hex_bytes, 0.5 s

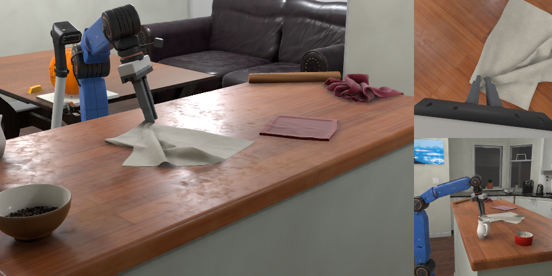R -165 474 1633, 26 96 -7, -25 0 -97, 16. Camera 1568, 0 31 95, 100 1 0

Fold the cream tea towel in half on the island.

8FFBFB6577498F2A2CD29
